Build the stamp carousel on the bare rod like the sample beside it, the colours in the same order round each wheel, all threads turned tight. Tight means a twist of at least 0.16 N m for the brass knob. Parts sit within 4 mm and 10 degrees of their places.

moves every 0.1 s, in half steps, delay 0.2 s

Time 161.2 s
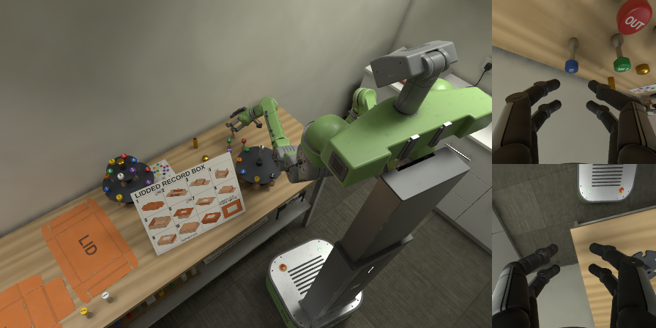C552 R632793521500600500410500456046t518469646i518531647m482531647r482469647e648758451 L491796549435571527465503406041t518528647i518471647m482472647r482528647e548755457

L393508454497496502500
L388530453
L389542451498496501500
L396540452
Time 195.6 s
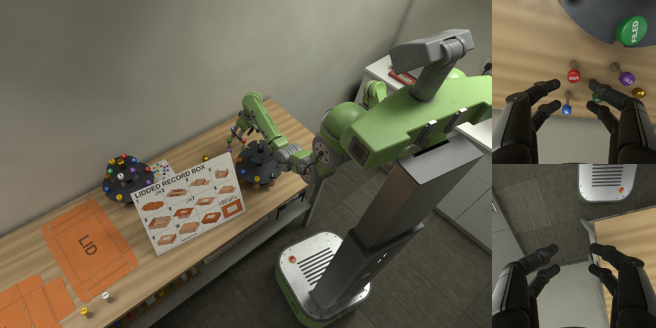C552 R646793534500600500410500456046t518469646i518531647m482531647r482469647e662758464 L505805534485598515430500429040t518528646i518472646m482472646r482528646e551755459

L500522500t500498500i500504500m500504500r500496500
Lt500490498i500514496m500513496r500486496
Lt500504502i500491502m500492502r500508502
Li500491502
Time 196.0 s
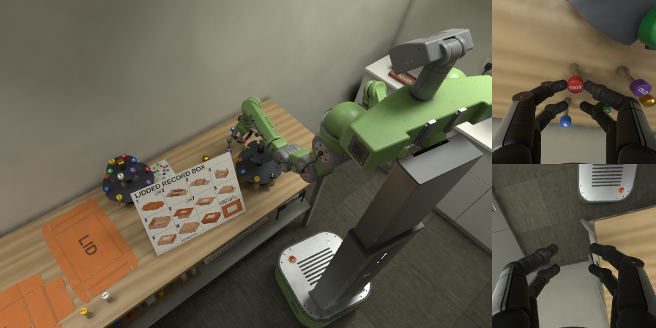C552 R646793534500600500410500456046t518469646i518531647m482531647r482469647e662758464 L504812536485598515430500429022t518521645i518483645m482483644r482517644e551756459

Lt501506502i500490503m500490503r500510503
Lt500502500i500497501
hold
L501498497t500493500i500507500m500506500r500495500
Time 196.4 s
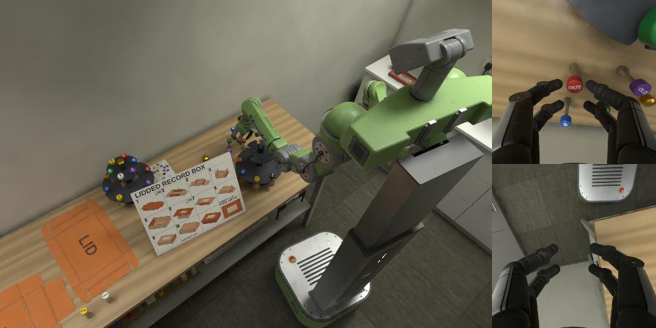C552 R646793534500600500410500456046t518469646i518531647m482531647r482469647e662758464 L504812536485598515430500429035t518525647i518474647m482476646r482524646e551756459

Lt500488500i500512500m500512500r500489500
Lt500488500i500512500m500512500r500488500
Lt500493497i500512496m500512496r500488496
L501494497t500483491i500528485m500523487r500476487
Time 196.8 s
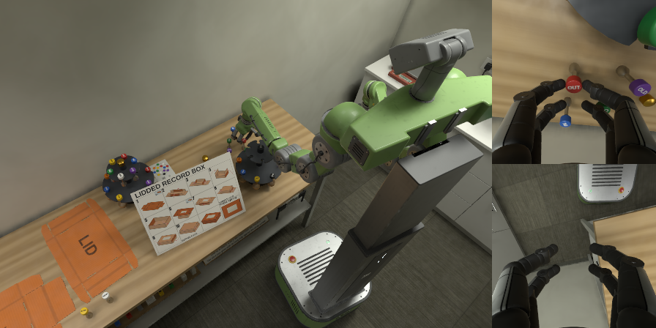C552 R646793534500600500410500456046t518469646i518531647m482531647r482469647e662758464 L504812535485598515430500429020t518517647i518481648m482485647r482516647e551756459

L501486497t500474485i500539475m500532479r500468479
L505468492t500472485i500538476
L512446485500502500500t500471484i500539476m500526483r500474483
L522426472499506498500
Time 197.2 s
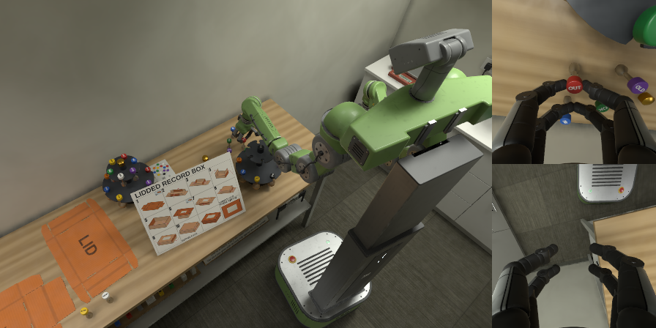C552 R646793534500600500410500456046t518469646i518531647m482531647r482469647e662758464 L504810535485598515430500429017t518517646i518484646m482495641r482505641e551756459

L534412457497508499500
L542406447498510501500
L545402444500510500500
L544412442499510498500
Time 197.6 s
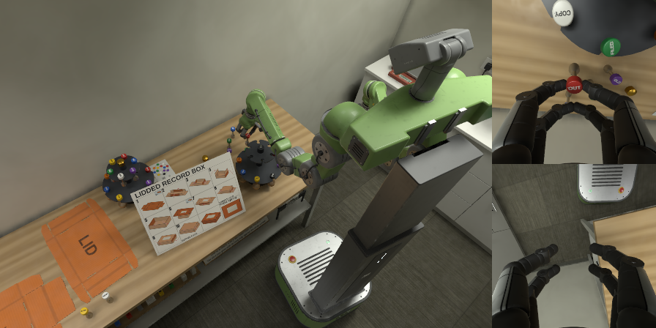C552 R646793534500600500410500456046t518469646i518531647m482531647r482469647e662758464 L511792527485598516426500433017t518516646i518484646m482495641r482505641e555756453

L538430443496508498500
L529456451497506499500
L517478463
L508494479499502498500
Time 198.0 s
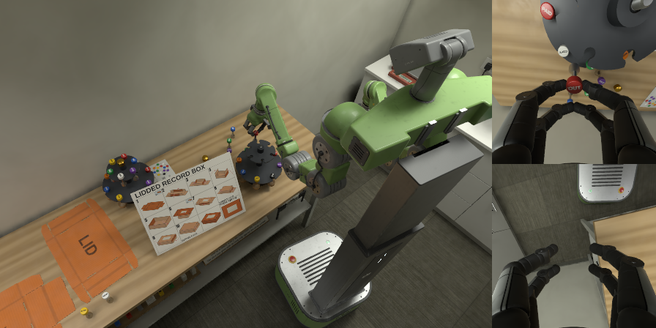C552 R646793534500600500410500456046t518469646i518531647m482531647r482469647e662758464 L518777517486598517423500437017t518516646i518484646m482495641r482505641e558754448

L503498489
hold
hold
L502500499
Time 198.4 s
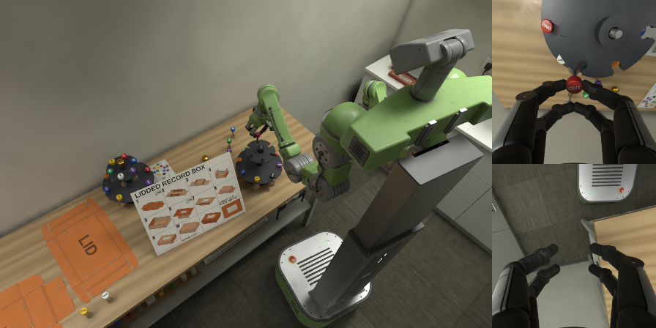C552 R646793534500600500410500456046t518469646i518531647m482531647r482469647e662758464 L519776513487598517422500438017t518516646i518484646m482495641r482505641e560753444

L502500492
L503504482
L505504473
L505504471e509500478
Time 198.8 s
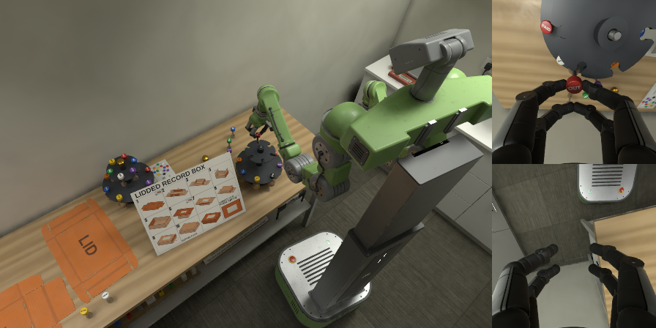C552 R646793534500600500410500456046t518469646i518531647m482531647r482469647e662758464 L519777512487598516422500438017t518516646i518484646m482495641r482505641e560753443

Re500502500 L503506475e509496478
L502510485e506500487
L501510494e504502495
L502506499
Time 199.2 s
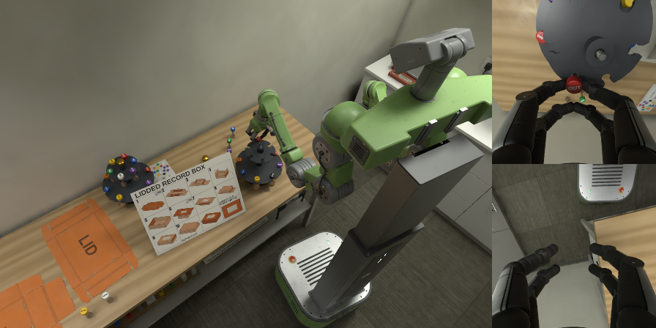C552 R646793534500600500410500456046t518469646i518531647m482531647r482469647e662758464 L520778507487598517422500438017t518516646i518484646m482495641r482505641e562754438

hold
hold
hold
Lt500485493i500522490m500514492r500486492
L501500497t500501500i500501500m500501500r500499500
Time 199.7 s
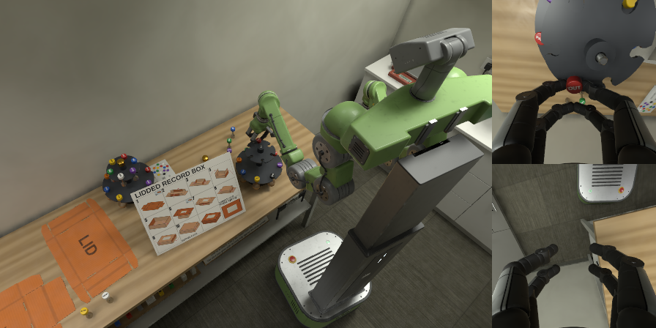C552 R646793534500600500410500456046t518469646i518531647m482531647r482469647e662758464 L520779507487598516422500438017t518516646i518484646m482495641r482505641e563754438

Li500499500m500499500r500501500
Lt500501500i500499500m500499500r500501500
Lt500501500i500499500m500499500r500501500
Lt500502500i500498500m500498500r500502500
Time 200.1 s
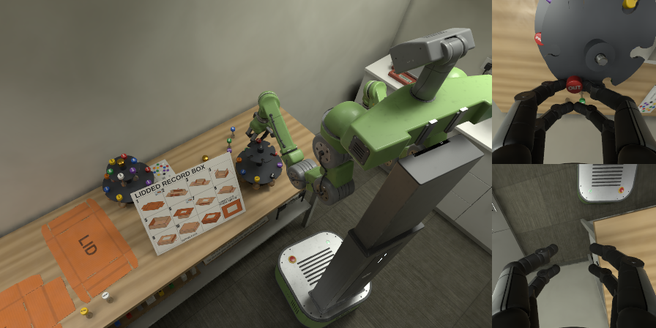C552 R646793534500600500410500456046t518469646i518531647m482531647r482469647e662758464 L520779507487598516422500438022t518519646i518481647m482493642r482507642e563754438

Lt500509500i500492500m500487502r500513502
Lt500509500i500492500m500484503r500515503
L500494500t500503500i500497500m500489503r500510503
L500484500t500504500i500496500m500490502r500510502
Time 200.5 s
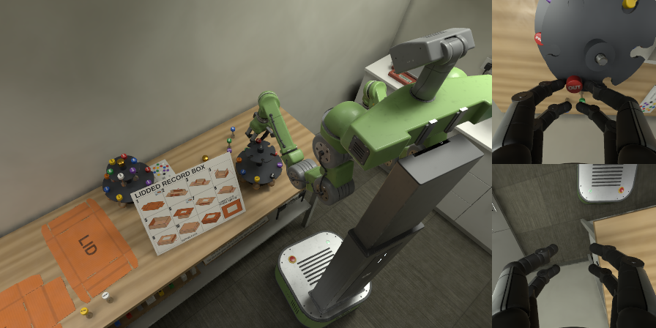C552 R646793534500600500410500456046t518469646i518531647m482531647r482469647e662758464 L520779507487598516422500438035t518526646i518475647m482483644r482517644e563754438

L488476507501494502500t500502501m500493502r500508502
L469472522502482503500t500502500m500494501
L444480542506468506500
L424502560508456509500
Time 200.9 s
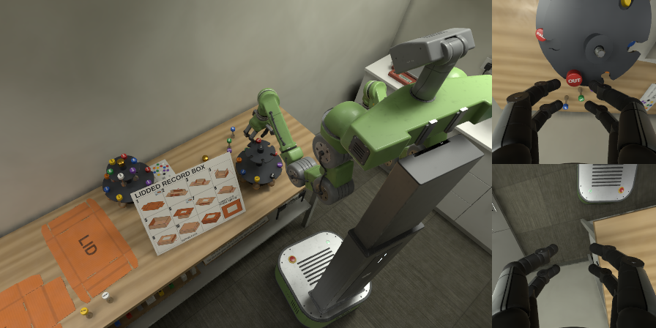C552 R646793534500600500410500456046t518469646i518531647m482531647r482469647e662758464 L517775509485598516425500433042t518529647i518472647m482473646r482527647e560752441

L416534565509450511500m500499500r500501500
L421566562509448514500
L432590554510446515500
L440598547508448516500
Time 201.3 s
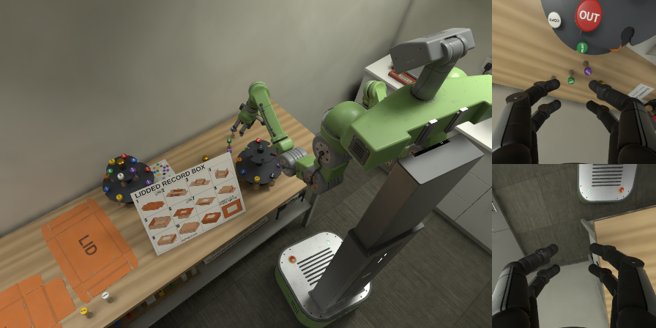C552 R646793534500600500410500456046t518469646i518531647m482531647r482469647e662758464 L500782522473595513452499412042t518529646i518471647m482471647r482529647e553753453

L452588540507456515500
L466564528506468510500
L482540516504482507500
L492516505502492503500
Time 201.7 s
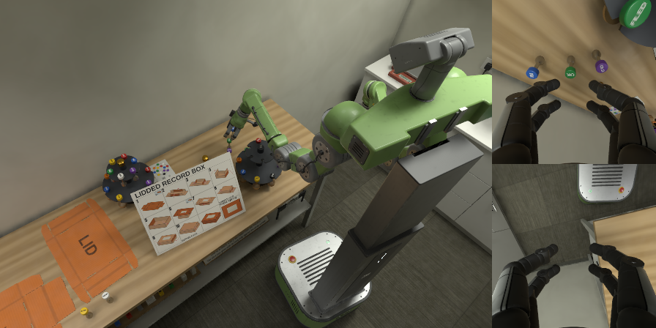C552 R646793534500600500410500456046t518469646i518531647m482531647r482469647e662758464 L489799531462592506482499402042t518529646i518471647m482471647r482529647e550754461

L499504498
hold
hold
L497520499501500502500t500496500i500504500m500504500r500496500
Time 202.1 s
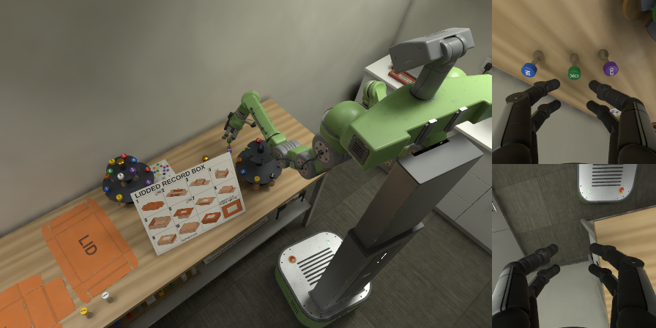C552 R646793534500600500410500456046t518469646i518531647m482531647r482469647e662758464 L488802532460592505486499401042t518529646i518471647m482471647r482529647e550754462

L491540501t500493498i500511497m500511497r500489497
L488544500501502502500t500499500i500502500m500502500r500498500
L490536499503502501500t500496500i500507499m500506499r500493499
L493520497t500487496i500518494m500517494r500482494
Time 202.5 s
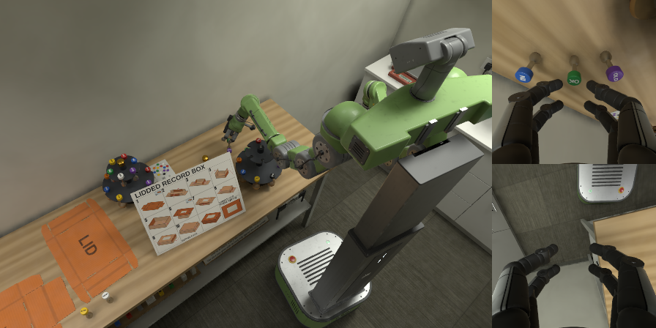C552 R646793534500600500410500456046t518469646i518531647m482531647r482469647e662758464 L487807532460591505486499401031t518524645i518477645m482478645r482522645e550754462

Lt500500501i500498501m500498501r500503501
Li500492502
Lt500506502i500490502r500512503
Lt500502500i500495501m500495501
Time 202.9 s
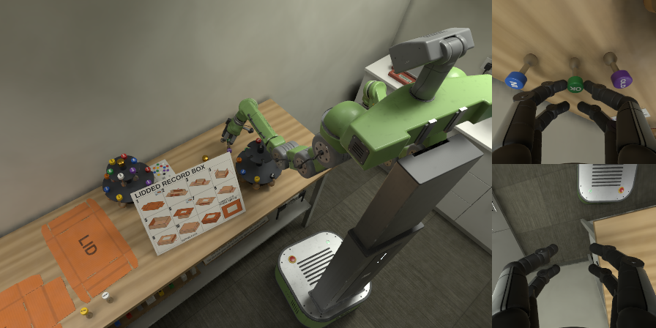C552 R646793534500600500410500456046t518469646i518531647m482531647r482469647e662758464 L485811532460591507485501401025t518522646i518481645m482483644r482517645e549755461

Li500499500
L502500499t500493500i500506500m500506500r500494500
Lt500488500i500512500m500512500r500488500
Lt500489500i500512500r500488500
Lt500496498i500506498m500506498r500494498
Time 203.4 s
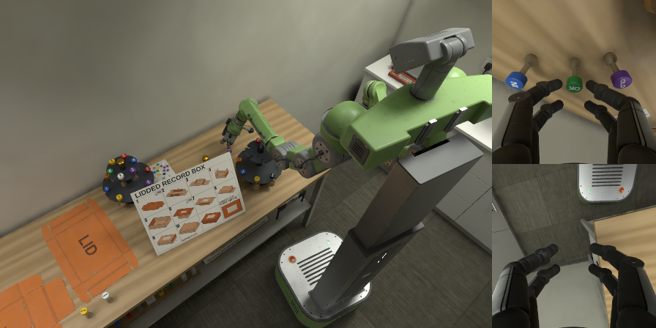C552 R646793534500600500410500456046t518469646i518531647m482531647r482469647e662758464 L485811532460591507485501401032t518523647i518476647m482477647r482524646e549755461

L501492497t500486493i500522490m500518491r500482491
L501482497t500476487i500535480m500530482r500470482
L496458493500498500500t500471484i500540475m500531479r500469480
L492430484500496500500t500469483i500542474m500528481r500472481
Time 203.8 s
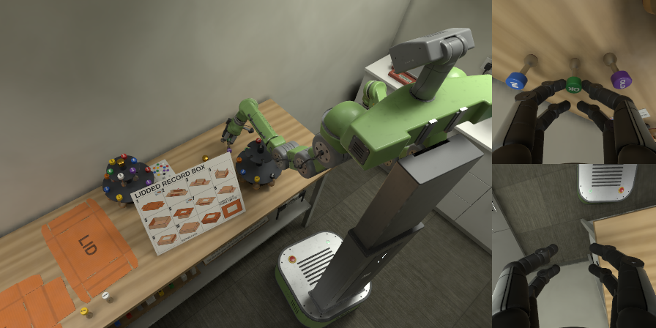C552 R646793534500600500410500456046t518469646i518531647m482531647r482469647e662758464 L485810532460591507485501401018t518517646i518483646m482494642r482506642e549755461

L487404472500492500500r500472482
L482388460498490501500t500470484
L479380452498488501500
L480382446499486498500
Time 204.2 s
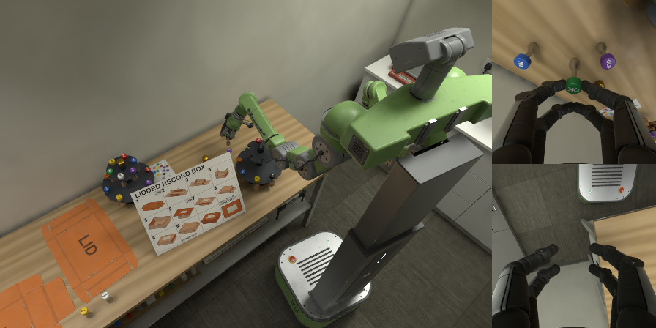C552 R646793534500600500410500456046t518469646i518531647m482531647r482469647e662758464 L484798529459591506488501401017t518515646i518483646m482495641r482505641e549754460

L494400438499486498500
L511430424497486499500
L536466407497486499500
L555494392497486499500
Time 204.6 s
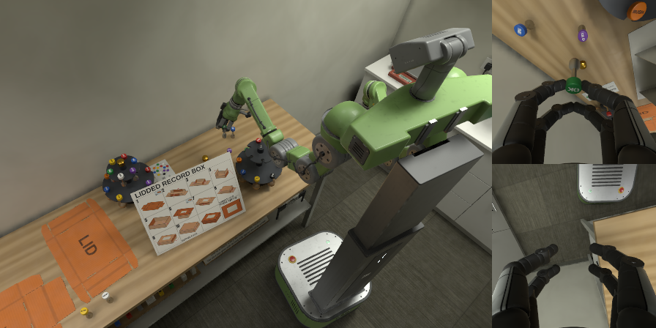C552 R646793534500600500410500456046t518469646i518531647m482531647r482469647e662758464 L480774518459591502497501400017t518515646i518483646m482495641r482505641e546749459

L566510383497486499500
L568516382497486499500
L568518394499486498500
L566520414499488498500
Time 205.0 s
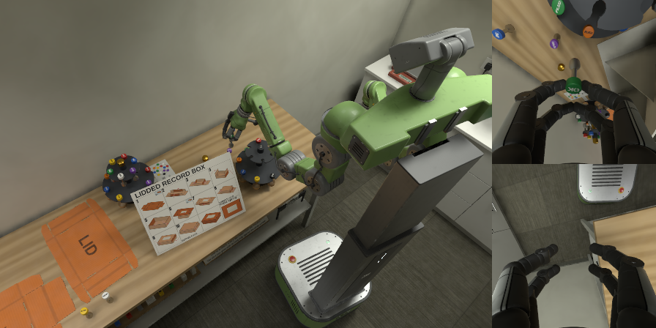C552 R646793534500600500410500456046t518469646i518531647m482531647r482469647e662758464 L490771497459591498506501400017t518515646i518483646m482495641r482505641e555754445

L554518443497492499500
L538514474496494498500
L522508493
L511504498
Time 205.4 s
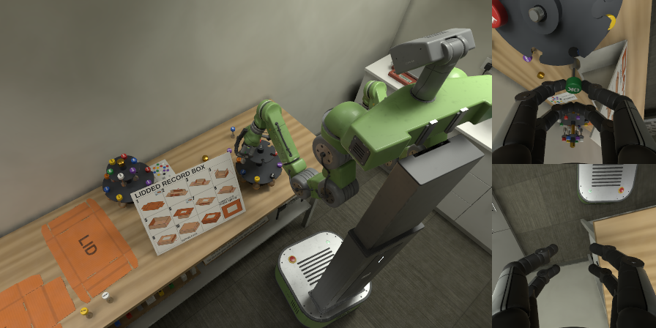C552 R646793534500600500410500456046t518469646i518531647m482531647r482469647e662758464 L504775479459591495514501401017t518515646i518483646m482495641r482505641e567759428

hold
hold
hold
L512502504
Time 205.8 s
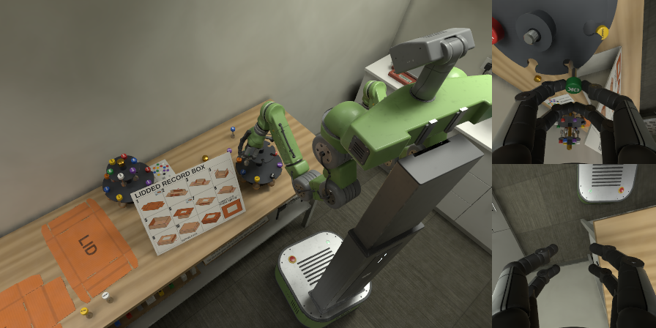C552 R646793534500600500410500456046t518469646i518531647m482531647r482469647e662758464 L506775479460591494515500401017t518515646i518483646m482495641r482505641e568758428

L522504509
L526504515
L523504514
L515508509
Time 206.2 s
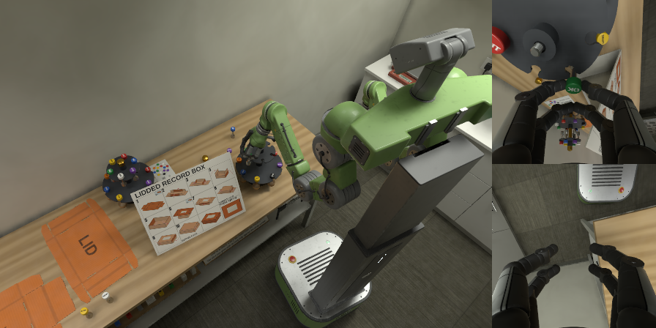C552 R646793534500600500410500456046t518469646i518531647m482531647r482469647e662758464 L509776480460591494515500401017t518515646i518483646m482495641r482505641e568758428

L507510503
L502506499
hold
hold
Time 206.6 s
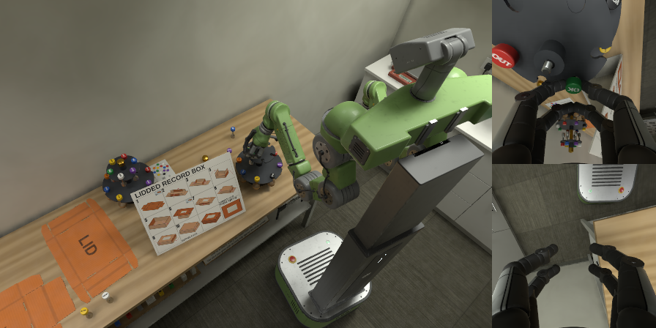C552 R646793534500600500410500456046t518469646i518531647m482531647r482469647e662758464 L511778482460591493515499401017t518515646i518483646m482495641r482505641e569759428

L501500497t500484493i500523490m500515492r500485492
L501502497t500500501i500501500m500501500r500499500
Lt500501500i500499500m500499500r500501500
Lt500501500i500499500r500501500
Lt500501499i500499500m500499500r500501500
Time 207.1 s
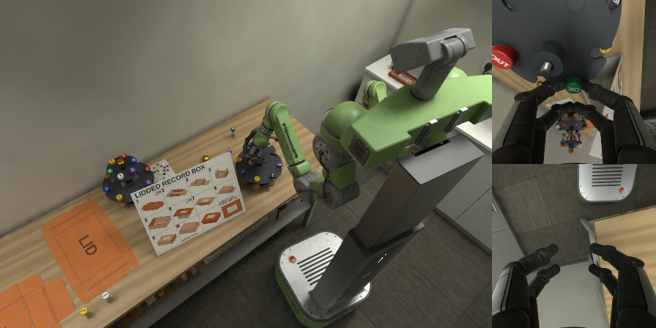C552 R646793534500600500410500456046t518469646i518531647m482531647r482469647e662758464 L511778482460591494515500401021t518518647i518481646m482493642r482506643e569760428

Lt500502500i500498500m500498500r500502500
Lt500509500i500491500m500487502r500513502
Li500489500m500485503r500516503
L502494499t500503500i500494500m500489503r500511503
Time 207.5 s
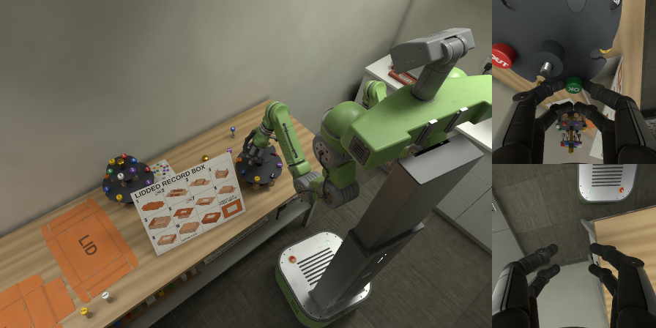C552 R646793534500600500410500456046t518469646i518531647m482531647r482469647e662758464 L511778482460591494515500401025t518520646i518479646m482491642r482509643e569760428

L502484499t500504500i500494500m500490502r500510502e500486500
L492468498499500503500t500502500i500498500m500492501r500507501
L470452498500500504500i500500501m500494501r500506501
L446450508499498506500i500501500
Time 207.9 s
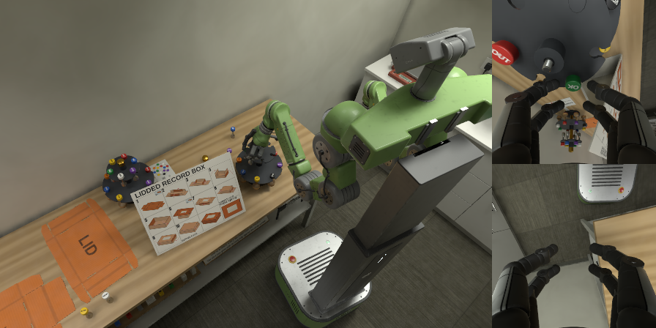C552 R646792534500600500410500456046t518469646i518531647m482531647r482469647e662758464 L511776482460591494515500401042t518528647i518470646m482476646r482524646e569758428

L425458528500498507500
L418472554499498510500i500501500m500499500r500501500
L422488582499498510500
L438508593500498512500
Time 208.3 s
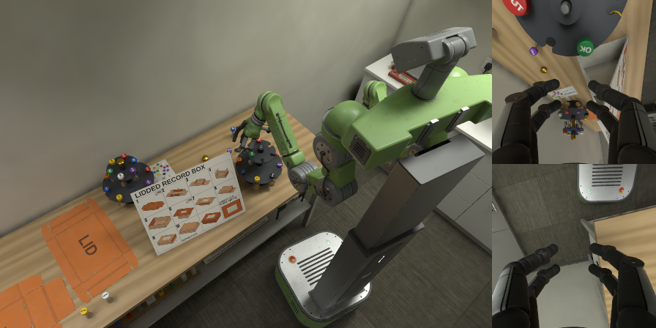C552 R646793534500600500410500456046t518469646i518531647m482531647r482469647e662758464 L499767486456590493516500401042t518528647i518471647m482472647r482528647e563753435

L458532588500500512500
L484564572500500512500
L505594556500500512500
L519610542500500512500
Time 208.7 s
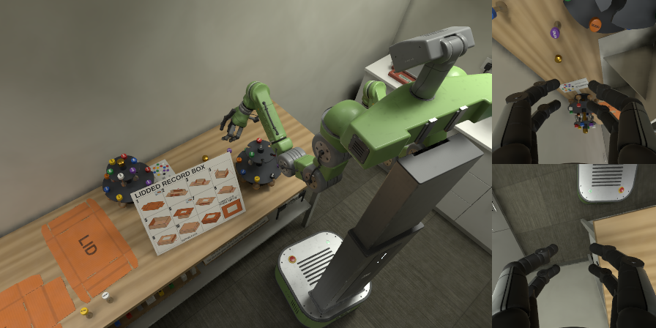C552 R646793534500600500410500456046t518469646i518531647m482531647r482469647e662758464 L486774506450586490518499402041t518528647i518471647m482471647r482529647e554754453

L523614537500500512500
L522598531502500511500
L517572523
L510540512502502503500
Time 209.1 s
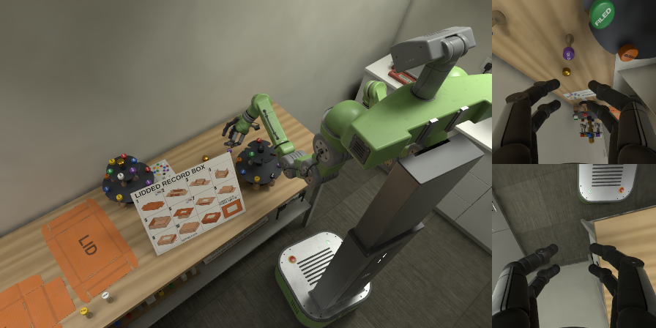C552 R646793534500600500410500456046t518469646i518531647m482531647r482469647e662758464 L489793513444582488519499402041t518528647i518471647m482471647r482529647e557759453

L507518503
hold
hold
hold
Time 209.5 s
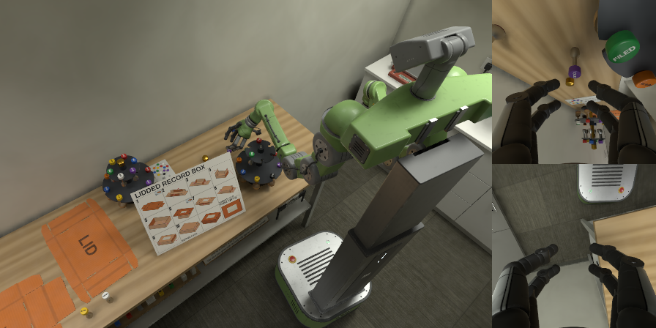C552 R646793534500600500410500456046t518469646i518531647m482531647r482469647e662758464 L491801516442581489518500402041t518528647i518471647m482471647r482529647e559761453

L491518496502498499500i500502500m500501500r500499500
L481538496t500492498i500512497m500511497r500488497
L478542495t500498500i500502500m500502500r500498500
L482536495t500495499i500508498m500508498r500492498
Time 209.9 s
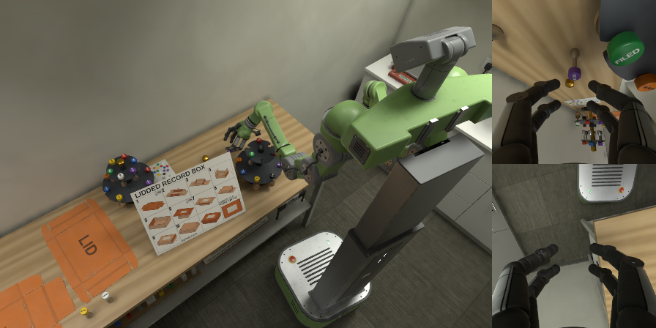C552 R646793534500600500410500456046t518469646i518531647m482531647r482469647e662758464 L490804515442581489519500402040t518528646i518472647m482472646r482528647e558761453

L490520495t500501501i500497501m500498501r500503501
L498506497m500498501r500502501
hold
hold
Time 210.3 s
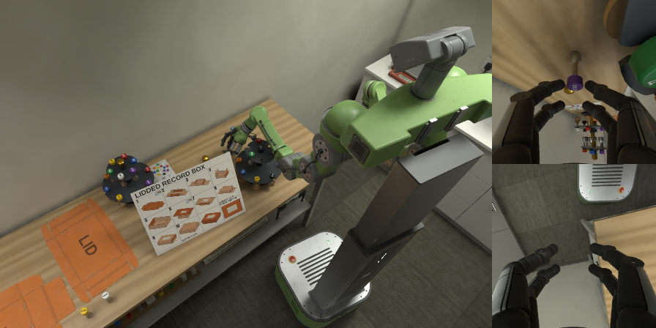C552 R646793534500600500410500456046t518469646i518531647m482531647r482469647e662758464 L486810515442581489519500402030t518524646i518478646m482477645r482523646e557761453

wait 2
Lt500495500i500505500m500505500r500494500
L501500497t500489500i500511500m500511500r500489500
L501498497t500489500i500512500m500512500r500489500
L501496497t501496499i500506498m500506498r500493498
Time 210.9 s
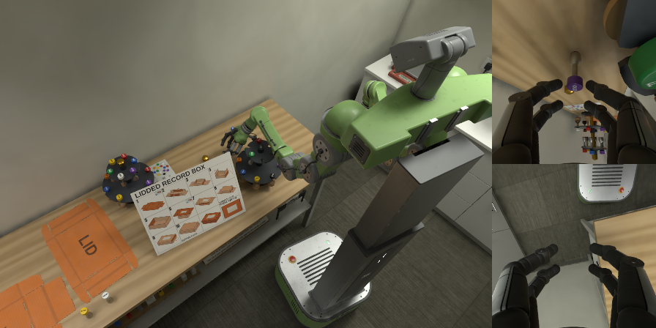C552 R646793534500600500410500456046t518469646i518531647m482531647r482469647e662758464 L486810515442581489519500402032t518523647i518476646m482476646r482523647e557762453

L502488499t501486493i500522490m500519491r500481490
L503476501t500475486i500536479m500530481r500469480
L513454509500504500500t500471483i500539475m500531479r500469479
L525432517500506500500t500470484i500541475m500528482r500472482
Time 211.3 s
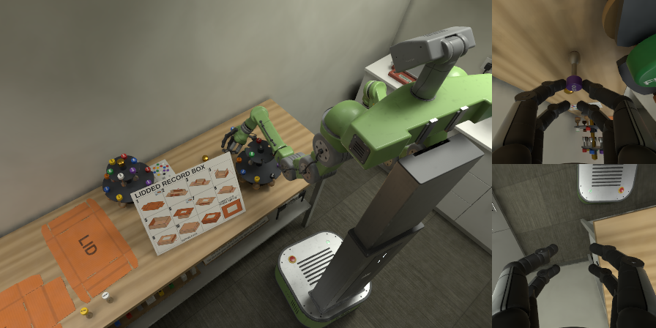C552 R646793534500600500410500456046t518469646i518531647m482531647r482469647e662758464 L487809515442581489519500402018t519517646i518483646m482494642r482505642e557761453

L542412530500512500500
L555404539498516501500i500541475
L563402543498516501500
L568406540500518500500
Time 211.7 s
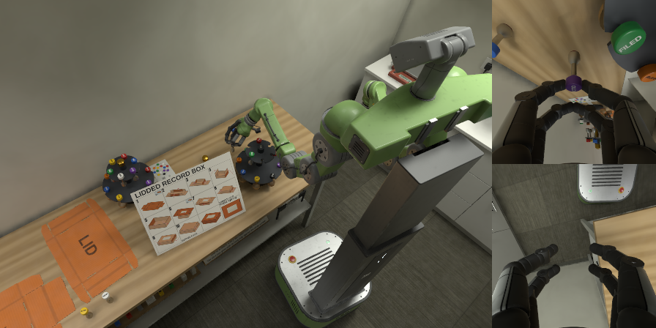C552 R646793534500600500410500456046t518469646i518531647m482531647r482469647e662758464 L491796519442581492514501401016t519515646i518483646m482494641r482504641e558760454

L575422521500518500500
L586442498499518498500
L597468470499518498500
L607486449500518500500
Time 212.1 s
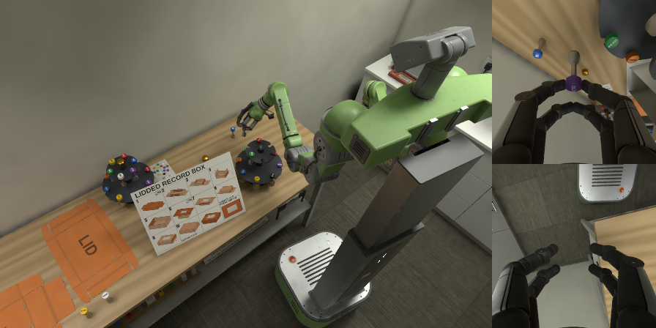C552 R646793534500600500410500456046t518469646i518531647m482531647r482469647e662758464 L506778527441581500501501400016t519515646i518483646m482494641r482504641e563756458

L612498437498518501500
L609500434498518501500
L599502428497518499500
L582502420499518498500
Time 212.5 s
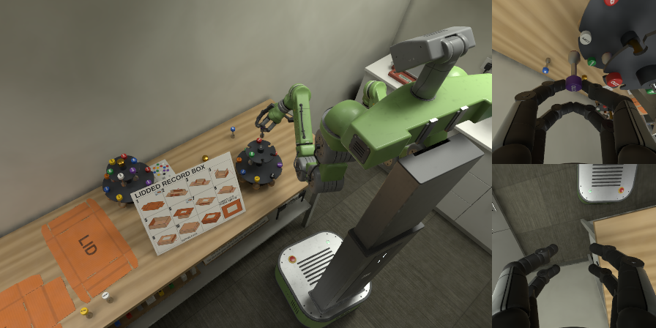C552 R646793534500600500410500456046t518469646i518531647m482531647r482469647e662758464 L530773517441581509485501401016t519515646i518483646m482494641r482504641e573761442

L550502403499518498500
L519502391497516499500
L493504395497514499500
L478506417497512499500
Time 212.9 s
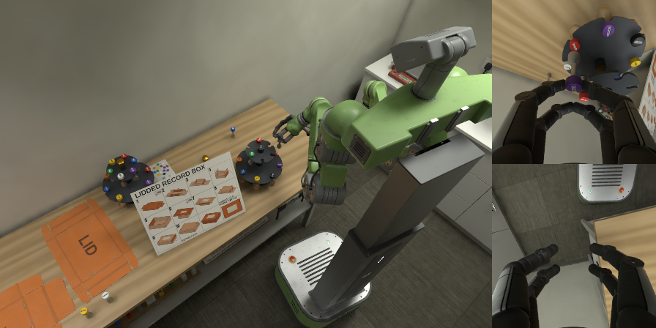C552 R646793534500600500410500456046t518469646i518531647m482531647r482469647e662758464 L545773499444581517472501404016t519515646i518483646m482494641r482504641e575763419

L475508449
L478508481498502501500
L488506496i501541475
Li501541475
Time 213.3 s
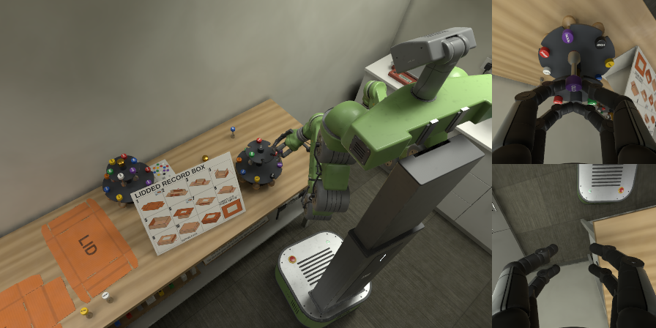C552 R646792534500600500410500456046t518469646i518531647m482531647r482469647e662758464 L542774485445581521465500406016t519515646i518483646m482494641r482504641e574764407

Li501541475
L501498497i501541475
L499498498i502541475
L487500501i502541475
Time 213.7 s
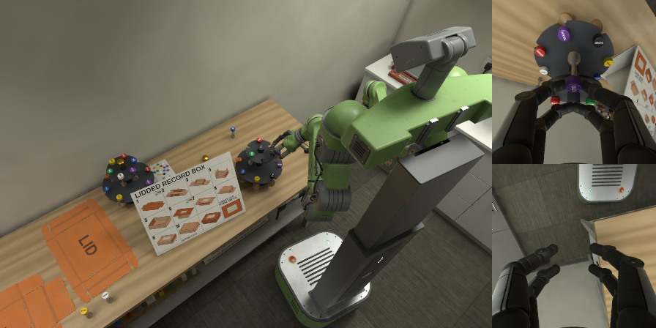C552 R646793534500600500410500456046t518469646i518531647m482531647r482469647e662758464 L540775485445581521465500406016t519515646i518483646m482494641r482504641e574764406

L474502504i502541475
L469502507i502541475
L474504507i502541475
L484508505t499471484i502541475
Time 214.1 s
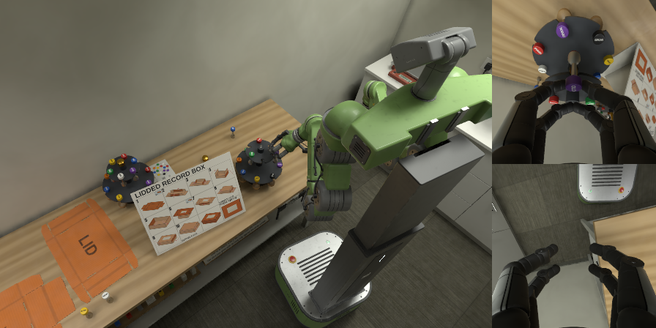C552 R646793534500600500410500456046t518469646i518531647m482531647r482469647e662758464 L536775486445581520465500406016t519515646i518483646m482494641r482504641e575765408

L494510501i502541475
Li502541475
Li502541475
Lt501471484i502541475
